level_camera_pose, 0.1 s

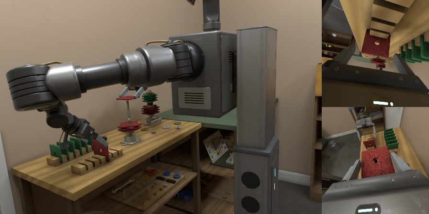R -175 177 1260, -47 50 -73, -84 0 54, 86. L -291 318 980, 40 71 58, -82 0 57, 110. Base. Camera 418, -1 19 98, 100 6 0
R456544565453550427416500554086 L427580495540571558418500557110 B500500500

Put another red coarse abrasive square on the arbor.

R456545564453550427416500554085
